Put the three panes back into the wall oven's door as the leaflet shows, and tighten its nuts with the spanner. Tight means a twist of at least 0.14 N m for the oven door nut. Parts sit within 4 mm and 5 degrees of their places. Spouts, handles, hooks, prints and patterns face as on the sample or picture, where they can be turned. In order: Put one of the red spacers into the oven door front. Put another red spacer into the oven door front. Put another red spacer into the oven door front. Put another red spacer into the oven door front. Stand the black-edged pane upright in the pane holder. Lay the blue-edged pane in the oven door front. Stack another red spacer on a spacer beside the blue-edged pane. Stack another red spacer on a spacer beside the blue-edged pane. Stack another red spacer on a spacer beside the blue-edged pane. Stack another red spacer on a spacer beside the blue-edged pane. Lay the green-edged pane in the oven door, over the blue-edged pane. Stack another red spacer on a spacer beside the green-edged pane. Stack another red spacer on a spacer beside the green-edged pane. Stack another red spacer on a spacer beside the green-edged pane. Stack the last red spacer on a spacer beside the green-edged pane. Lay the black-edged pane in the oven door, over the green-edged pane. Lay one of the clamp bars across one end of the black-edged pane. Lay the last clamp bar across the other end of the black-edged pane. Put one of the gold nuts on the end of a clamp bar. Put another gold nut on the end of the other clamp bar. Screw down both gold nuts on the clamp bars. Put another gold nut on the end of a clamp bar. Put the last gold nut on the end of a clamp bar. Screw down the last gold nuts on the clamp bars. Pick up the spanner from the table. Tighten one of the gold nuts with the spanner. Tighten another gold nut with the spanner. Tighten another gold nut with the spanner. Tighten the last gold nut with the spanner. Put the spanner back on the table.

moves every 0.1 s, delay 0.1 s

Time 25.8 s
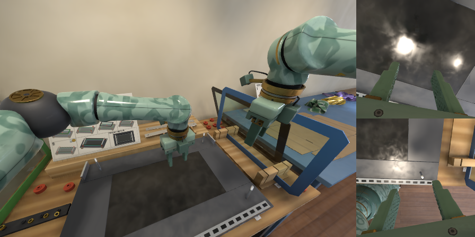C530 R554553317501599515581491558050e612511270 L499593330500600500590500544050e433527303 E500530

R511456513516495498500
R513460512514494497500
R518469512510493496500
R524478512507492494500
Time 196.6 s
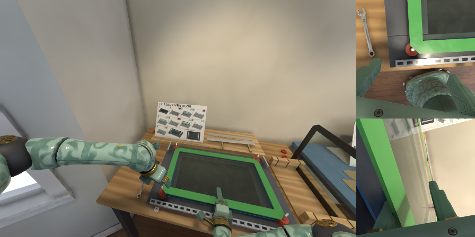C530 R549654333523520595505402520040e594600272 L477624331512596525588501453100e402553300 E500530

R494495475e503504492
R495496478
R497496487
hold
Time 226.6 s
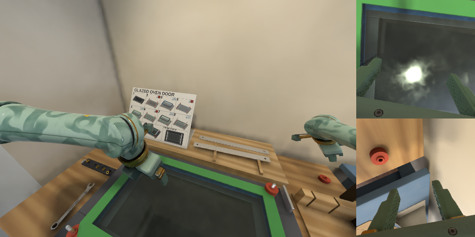C530 R673605345567574504525472593050e620550273 L477590315513596525588500453100e399527292 E500530

R504521482485492496500e501506499
R504524485487493497500e499509500
R503527488489494498500
R502524492493496499500
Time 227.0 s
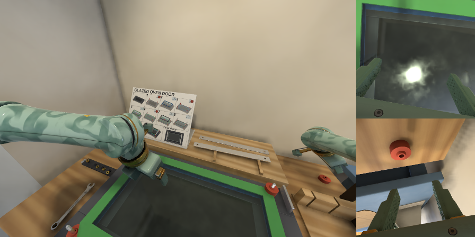C530 R674615338570571496512493599050e620553273 L477590314513596525588501453100e399527292 E500530

R500518497
R500509499
hold
hold
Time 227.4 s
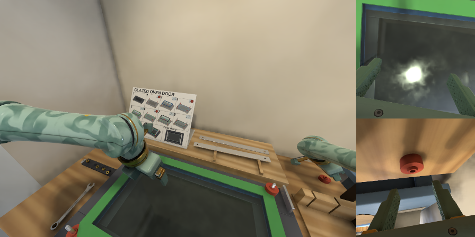C530 R675623336571570494509499600050e618557274 L477590314513596525588501453100e399527292 E500530

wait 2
R501506499
R503513499
R503517500
R502517499
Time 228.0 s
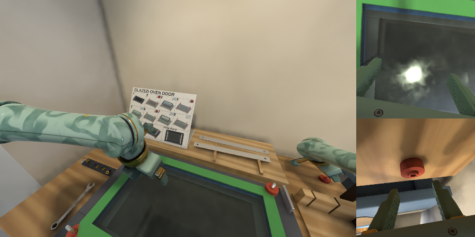C530 R676626336571570494509499600050e617559275 L477590314513596525588501453100e399527292 E500530

R500515499
R500512499
R500507500
hold
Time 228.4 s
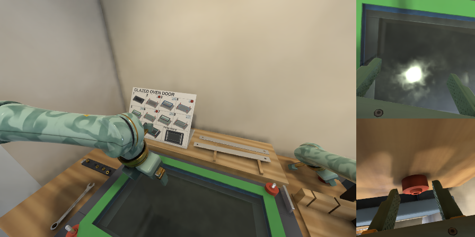C530 R676633335571570494509499600050e614564277 L477590314513596525588501453100e399527292 E500530

hold
R500499499500500500495
hold
R500499500500500500495
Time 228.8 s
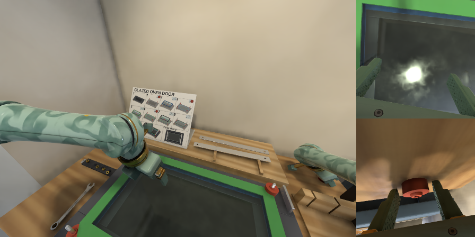C530 R676633335571570494509499600045e614565277 L477590314513596525588501453100e399527292 E500530

hold
R499500500500500500495
hold
R500500499500500500495
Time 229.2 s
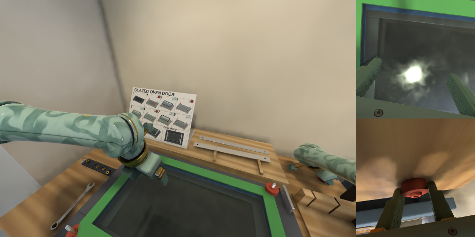C530 R676633336571570494509499600036e613565277 L477590314513596525588501453100e399527292 E500530

hold
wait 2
R500491500 L500493500500500500495
R500481500 L500485500
R500468499 L500476499500500500495
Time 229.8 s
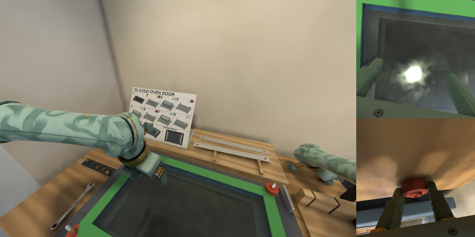C530 R676632336571570494509499600036e614564277 L477589314513596525588500453095e399526292 E500530

R500458499 L500472499
R500451499e514472488 L500476499500500500495
R500448499 L500484499
R500446499 L500492500500500500495
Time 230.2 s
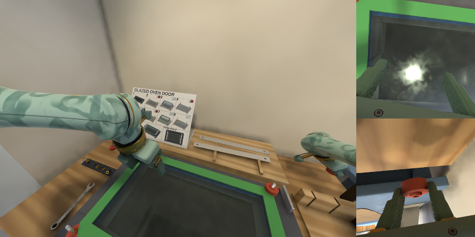C530 R676615336571570495509499600036e621554272 L477578314513596525588500453085e399520290 E500530

R500447500
R500447500 L500499499500500500495
R499446499
R492449498500500503500 L499500499500500500495
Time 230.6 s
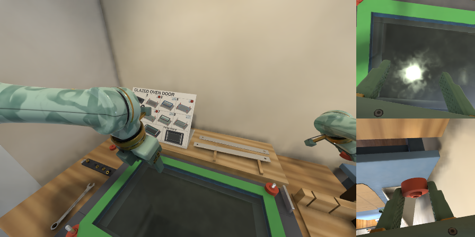C530 R676591335571570494509499600036e624544268 L477576314513596524588500453075e399519289 E500530

R484453496500500507500e501479495
R474464494501500512500 L500500500501500500495
R465477493501500516500
R461487493501500519500 L500499499500500500495
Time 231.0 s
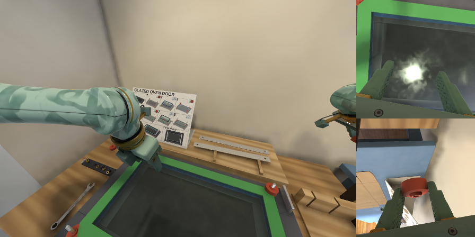C530 R669571334563577496508499600036e625536265 L477576315513596525588500453065e399519289 E500530

R461492493501500519500
R460493492501501519500 L500499500500500500495
R459492492501501520500
R459492493500500520500 L500500499500500500495
